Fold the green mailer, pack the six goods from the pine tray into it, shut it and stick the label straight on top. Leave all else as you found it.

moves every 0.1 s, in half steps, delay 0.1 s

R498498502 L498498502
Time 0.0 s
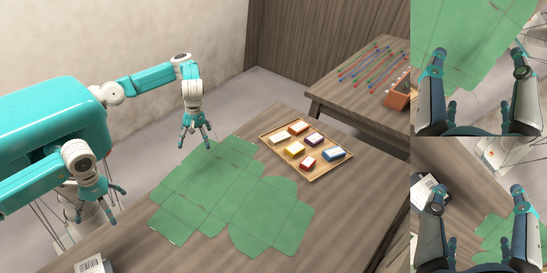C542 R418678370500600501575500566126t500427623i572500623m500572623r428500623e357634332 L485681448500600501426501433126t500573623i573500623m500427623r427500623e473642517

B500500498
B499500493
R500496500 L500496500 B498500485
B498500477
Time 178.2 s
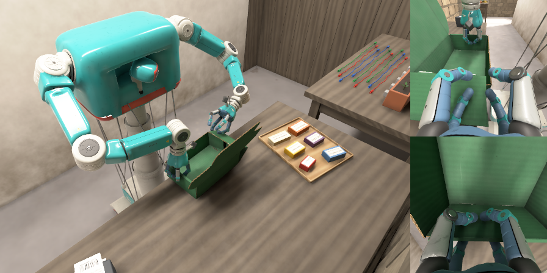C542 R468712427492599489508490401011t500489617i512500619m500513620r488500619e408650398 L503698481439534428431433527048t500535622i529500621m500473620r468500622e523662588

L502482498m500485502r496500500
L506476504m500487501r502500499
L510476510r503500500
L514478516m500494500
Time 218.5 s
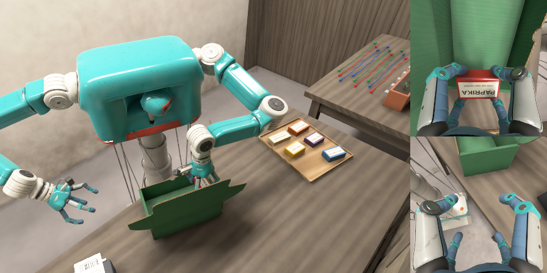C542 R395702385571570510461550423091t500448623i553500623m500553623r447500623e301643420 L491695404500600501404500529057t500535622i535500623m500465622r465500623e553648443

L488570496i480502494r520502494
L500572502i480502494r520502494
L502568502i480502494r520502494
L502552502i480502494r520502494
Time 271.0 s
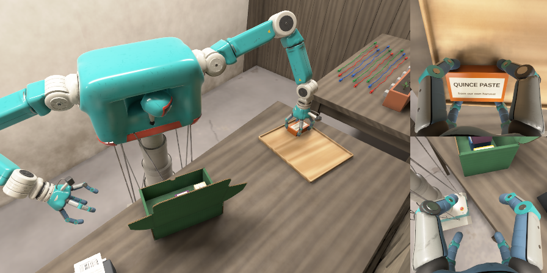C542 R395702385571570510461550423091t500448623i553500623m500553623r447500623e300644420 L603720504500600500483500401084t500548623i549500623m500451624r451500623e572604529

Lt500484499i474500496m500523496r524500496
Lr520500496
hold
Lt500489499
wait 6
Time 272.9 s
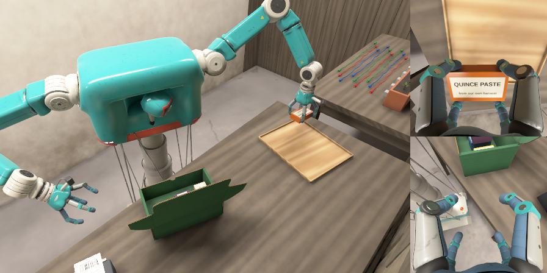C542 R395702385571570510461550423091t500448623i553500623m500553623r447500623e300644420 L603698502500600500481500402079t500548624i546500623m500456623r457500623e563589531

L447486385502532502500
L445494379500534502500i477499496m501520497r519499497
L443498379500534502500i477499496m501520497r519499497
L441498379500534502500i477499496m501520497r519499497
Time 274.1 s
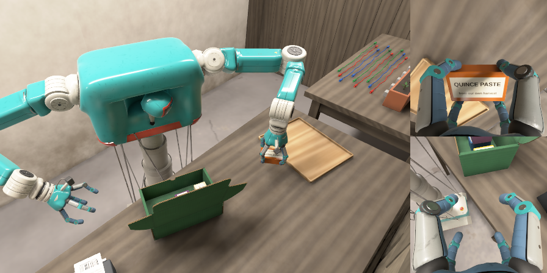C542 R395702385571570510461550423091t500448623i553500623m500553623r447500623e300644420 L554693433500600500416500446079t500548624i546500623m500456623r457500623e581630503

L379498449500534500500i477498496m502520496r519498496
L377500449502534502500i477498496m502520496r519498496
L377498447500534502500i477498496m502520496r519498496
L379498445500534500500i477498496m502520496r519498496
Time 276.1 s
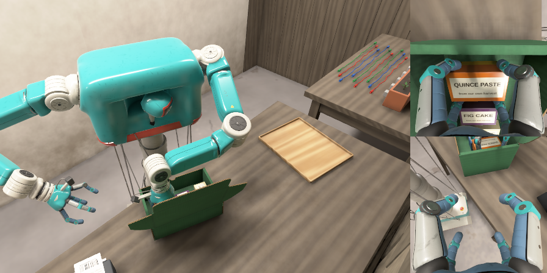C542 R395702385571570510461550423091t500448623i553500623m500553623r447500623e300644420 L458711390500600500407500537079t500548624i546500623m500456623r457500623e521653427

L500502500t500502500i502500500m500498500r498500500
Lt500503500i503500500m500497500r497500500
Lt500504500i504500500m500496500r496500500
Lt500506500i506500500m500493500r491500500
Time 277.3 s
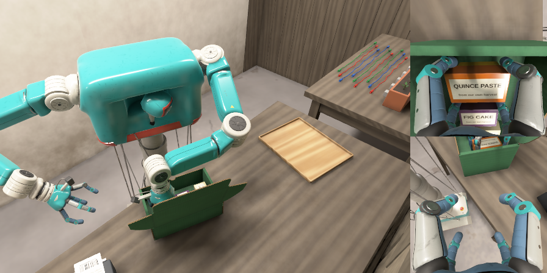C542 R395702385571570510461550423091t500448623i553500623m500553623r447500623e300644420 L458712389500600500407500537094t500554623i553500623m500446623r446500624e521654427

hold
R526462474500486506500e524538466 L500468502
R555428447502474512500e559574423 L500440504
R565416433502470514500e585570395 L504432510
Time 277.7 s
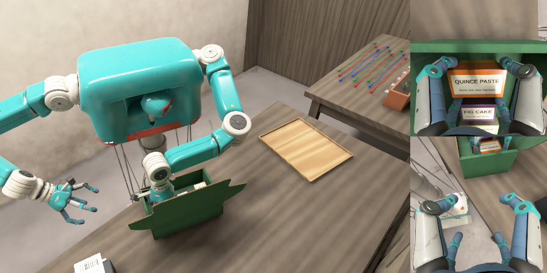C542 R397699383569571513463550421091t500448623i553500623m500553623r447500623e302647417 L458709390500600500407500537094t500554623i553500623m500446623r446500624e521652427

R563418437502470514500e595534385 L510436522e522482500
R563414439502470516500e603498381 L516436540
R565414439502470516500t500499500i501500500m500501500 L525444552
R571416437502470514500 L560448541502504508500
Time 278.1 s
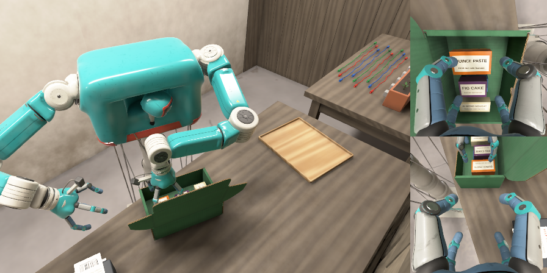C542 R411682369556577529477548416091t500448623i553500623m500553623r447500623e322655393 L460695394500600499407500537094t500554623i553500623m500446623r446500624e526647427

R577422437502470512500t500497500i502500500m500502500r498500500 L598452521504510516500
R583436443502472512500i503500500m500503500r497500500 L618452513504512518500
R583454449500474512500t500497500e625442445 L620454511504512518500
R579470455500478510500t500496500i504500500m500504500r496500500e614432459 L618452511504512520500
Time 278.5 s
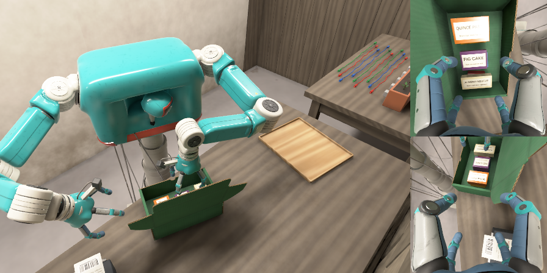C542 R427666356540581542492549413095t500445623i554500623m500554623r446500623e350646373 L479685400491600501410491542094t500554623i553500623m500446623r446500624e546644435

R576480459500482508500t500498500i502500500m500502500r498500500e608436475 L618452509502512520500i499500500
R576484461500484506500t500496500i505500500m500505500r495500500e616448487 L616454509502512518500i499500500r501500500
R572486463500486506500e622450499 L610456509502512516500i499500500
R546490477500490504500e590464503 L610456507502512516500i501500500
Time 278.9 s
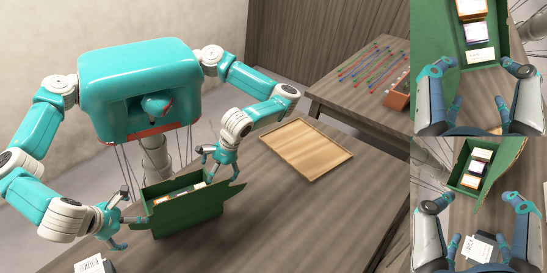C542 R444662347527583548502549413102t500442623i558500623m500558623r442500623e376633367 L504675402477597505417477550094t500554623i553500623m500446623r446500624e564641452

R516494492e534482502 L614454505504512518500t500502500i503500500m500498500r498500500
R500498498e504496500 L592456481504514520500e514472516
L561460447502514522500e490464474
L525470424502514520500t500503500i503500500m500497500r496500500e467470440
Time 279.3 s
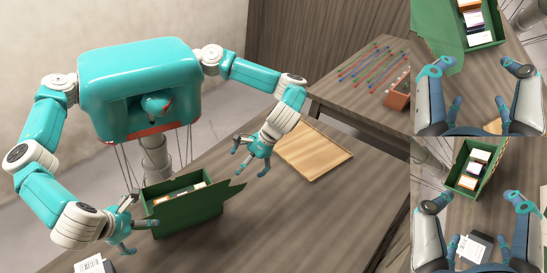C542 R450661344523584549505550413107t500440623i561500623m500561623r440500623e388628368 L529665399462592511428463558097t500555623i555500623m500445624r445500624e571635461

R498496500500500500500 L495478416502512518500t500501500i501500500m500499500r498500500e449474423
L477486416502510514500t500505500i505500500m500495500r495500500e435472415
L475486416500508512500e423470415
L483490442498506508500e441478439
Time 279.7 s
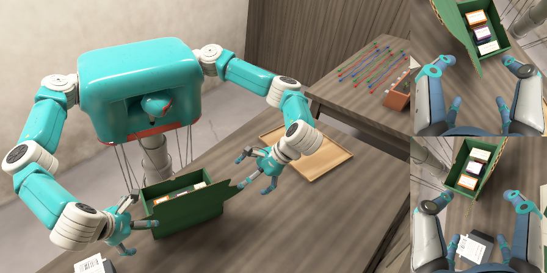C542 R450661343523584549505550413107t500440623i561500623m500561623r440500623e387628368 L527661381451585518439452563103t500559624i558500623m500442624r442500624e561629446

R500498502 L492494478e476490478
hold
L502496502500498500500
hold
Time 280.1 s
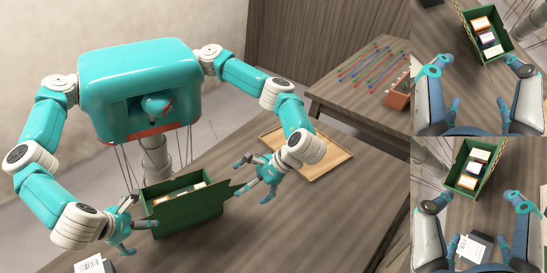C542 R450661343523584549505550413107t500440623i561500623m500561623r440500623e387628368 L526661376449584518442450564107t500561624i560500623m500440624r440500624e553626438

hold
hold
L500498504
hold
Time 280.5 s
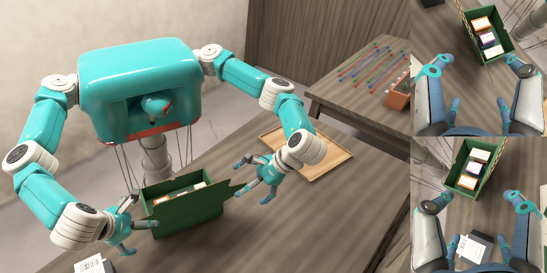C542 R450661343523584549505550413107t500440623i561500623m500561623r440500623e387628368 L526661375449584518441450564107t500561624i560500623m500440624r440500624e553626438

R500496502
hold
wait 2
R518514510500496500500 L480518494498504500500
R536532516500494498500 L462540488498506500500t500499500
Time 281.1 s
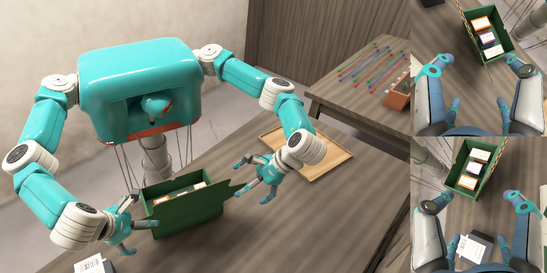C542 R451661343523584549505550413107t500440623i561500623m500561623r440500623e387628368 L526661376449584518441450564107t500561624i560500623m500440624r440500624e553626438

R544542517500494498500 L460548486
R540540514t500502500i498500500m500498500r502500500 L466540490500496500500t500497500i497500500m500503500r503500500
R524528512498512502500 L482526498502482498500t500492500i489500501m500510501r510500501
R506514506498526504500t500504500i497500500m500496500r504500500 L496512504502470496500t500497500i497500500m500502500r502500500
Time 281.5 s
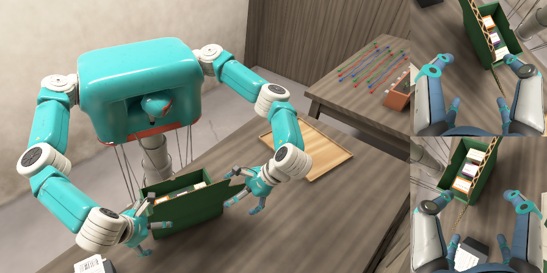C542 R459670346521584551509550414107t500440623i560500623m500560623r440500623e395632369 L518670373449584519442450565106t500559624i560500623m500440624r440500624e550631436

R494506502500532506500t500505501i495500501m500494501r505500501 L502502510502464496500t500495500i491500500m500508500r508500500
R492504502500534506500t500514501i481500501m500481501r519500501 L504498516502462496500t500486500i478500499m500521499r521500499
R486498510496536504500t500501500i496500500m500496500r504500500 L504496524502460494500t500477498i466500495m500534495r534500495
R478494518494538502500t500508500i485500499m500485499r516500499 L502492532500458494500t500503499i507500499m500494499r494500499
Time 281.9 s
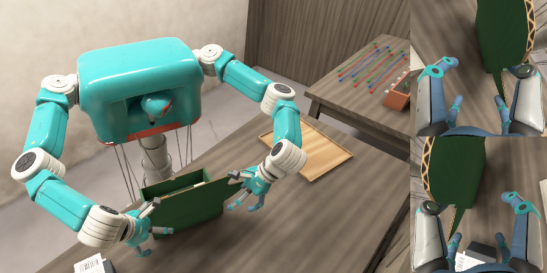C542 R460673347528585544488549414092t500447624i554500624m500553624r447500624e388635368 L518672374449585507426452547087t500552624i548500624m500451624r451500624e557633442

R474492522494538502500t500495499i507500499m500507499r492500499 L498490536498458496500t500511499i518500500m500483500r480500499
R478492524496538502500i506500499r490500499e432502499 L498492536496458498500t500507499i515500501m500485500r478500500
R480492524496538500500r486500499 L496492534494458498500t500507500i510500500m500491500r479500498
R480492526496538496500m500504499r489500498 L494492534494458498500t500503500i504500500m500496500r485500498
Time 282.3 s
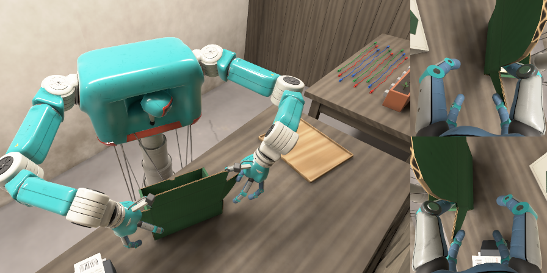C542 R455672350538587531463545419090t500446623i550500624m500550624r452500624e372638367 L518671380452587489413456523090t500554623i549500623m500450624r451500623e568633455

R480492528494540496500m500501500 L492492536492460500500m500496500r487500498
R482494528494540494500t500501500 L488494534488460500500
R484494530492538492500 L488496532488460502500t500499500r495500499
R484494530492536492500 L488496526490460502500i501500500r497500499
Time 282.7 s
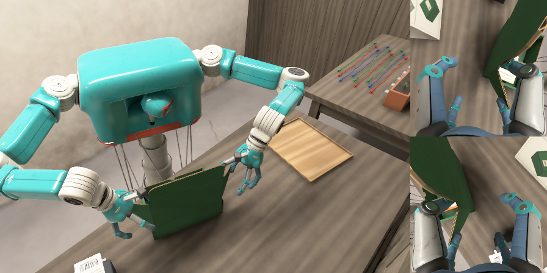C542 R452671355546587517444543429095t500445623i554500623m500554623r444500623e358638369 L517670386459587472410457502097t500557623i553500623m500447623r441500622e574632467

R488494526492538492500 L488496522490458504500r499500500
R492496522494538490500r497500500 L488496518490458504500t500499500r500500501
R494498520496538490500r498500500 L488498516488460502500t500499500r501500501
R496498518496538490500 L488500514490462502500t500497500i496500500m500504500r507500501
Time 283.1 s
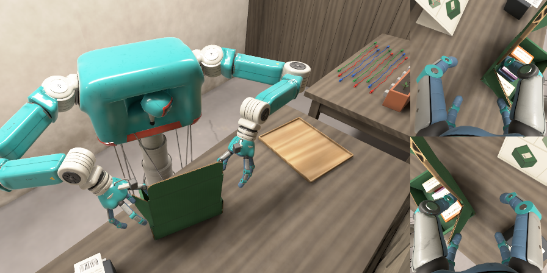C542 R449670360554584495428543446094t500446623i554500623m500554623r444500622e349638372 L515670391471582451414455475096t500556623i554500623m500446623r440500622e577631474

R498498514496532492500 L492498508494476502500t500492501i489500500m500511500r514500501
R500498514496526494500 L496498502t500488500i482500499m500518499r520500500
R502498514494522494500r499500501e522576510 Lt500502500i504500500m500496500r501500500
R500498508496516496500e528600516 L500498500500498500500r494500500
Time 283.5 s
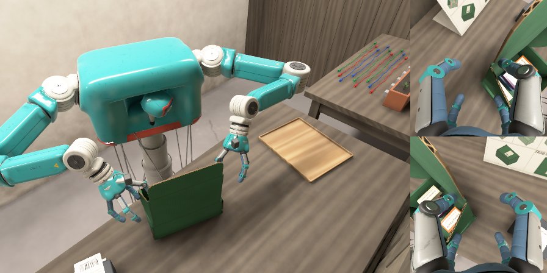C542 R448669363556580479420547463094t500446623i554500623m500554623r444500623e347639373 L514669393479579442420452463079t500548623i545500623m500456623r452500623e577632474

Lr488500500
Rr499500500 Lt500504500r489500500
Lr490500499
Rr501500500 Lt500501500
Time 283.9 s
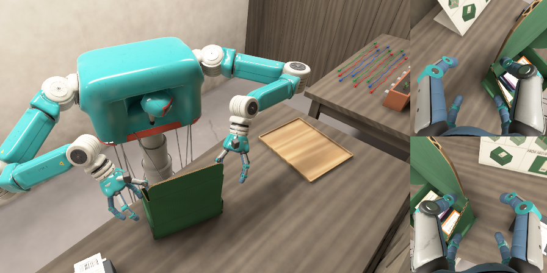C542 R448669363556579474418548468094t500446623i554500623m500554623r444500623e350652375 L514669392480579442420452463094t500554623i553500624m500447623r449500624e577632474

Lt500499500r493500499
Lt500499500r494500499
R500498502r502500500 Lr495500499
R504500506500486494500 L492498502496514504500r496500499
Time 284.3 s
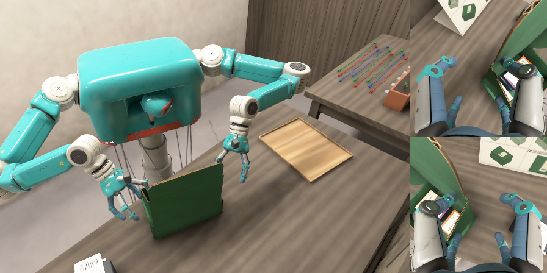C542 R448669363556579474418547468094t500446623i554500623m500554623r444500623e350652375 L514670392480579442420452463094t500554623i554500623m500446623r445500623e577632474

R508500510500468490500t500501500i499500500r502500500 L486500502490532506500t500499500i499500500m500501500r499500500
R510500512498460488500t500503500i495500500m500496500r504500500 L484500502488540508500t500496500i495500500m500505500r505500501
R512500514498458486500t500501500i499500500m500499500r501500500 L484498502488540508500t500492500i489500500m500511500r512500501
R512500514500458486500 L484498502488540508500t500488500i483500499m500517499r518500500
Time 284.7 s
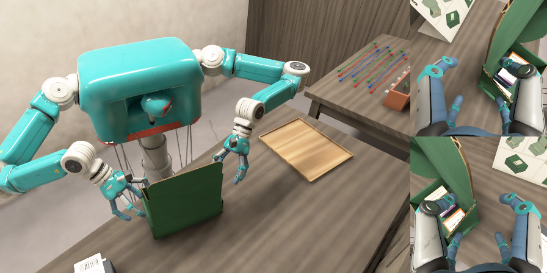C542 R450670366566574488431553450091t500448623i552500623m500552623r449500623e347653377 L511670393463574444416447485090t500552623i551500623m500449623r447500623e578633477

R510500514500458486500t500500501i501500500 L482498500488540510500t500502500i503500500m500497500r500500499
R510502514498458486500 L482500500488542510500
R512502514498458486500t500501500i499500500m500499500r499500500 L482502500488542508500t500505500i508500500m500492500
R512502512498458486500 L482502500488542508500t500502500i504500500m500496500r492500500
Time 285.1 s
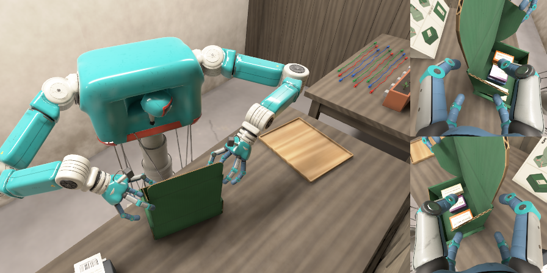C542 R453670369574567510457558431091t500448624i552500623m500552623r448500623e346656378 L506670393441566454421441516086t500551623i549500624m500451623r452500623e578636479

R512500512498458486500t500501500r501500500 L482502500488542508500i501500500m500499500
R512500512498458486500t500503500i495500500m500495500r506500500 L482502500488542508500
R514500512498458486500t500507500i489500500m500490500r511500500 L480502502488542508500t500499500r501500501
R514502514498456486500t500512499i483500499m500484499r517500499 L480502502488542508500t500495500i495500500m500505500r507500501
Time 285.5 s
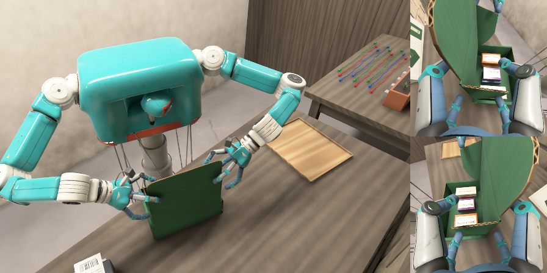C542 R455671372573559533487561422086t500450623i550500623m500550623r449500623e350660378 L502671393425559470434439545089t500551623i551500624m500449623r445500623e576644475

R512500514498458486500t500498500i502500500m500503500r499500500 L480502500488540508500t500491499i489500499m500511499r514500500
R506502522490468486500i507500500m500507500 L480502510484528502500t500487499i482500498m500518498r522500499
R498506532478482486500t500493500i511500500r492500500 L482504526476514492500t500504500i504500500m500496500r502500500
R488510542470492488500i507500500r495500500 L482508538470506486500
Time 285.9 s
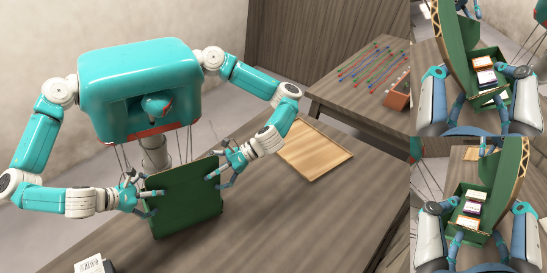C542 R457672375568554549514556419083t500451623i548500623m500548623r451500623e358663378 L498672395417554484450444566066t500541623i541500623m500461622r455500623e572651470

R482512542468498486500i502500500 L482512542468502486500i511500500r494500500
R484514540468500486500i499500500 L482514538468500486500i506500500m500495500r496500500
R484516538468500486500i498500500 L482516538466500486500i502500500r497500500e514494542
R484520538468500486500r501500501 L482520538468500486500i499500500
